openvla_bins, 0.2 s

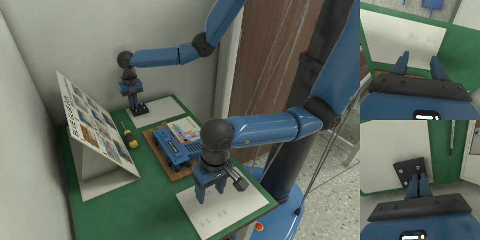R -217 -70 1079, 1 78 62, -89 29 -35, 8. L 85 207 653, 1 78 62, -88 30 -37, 56. Base. Camera 1432, -1 -78 -62

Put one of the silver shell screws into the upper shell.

128 113 114 128 128 128 0 128 128 128 128 128 128 152 128 128 128
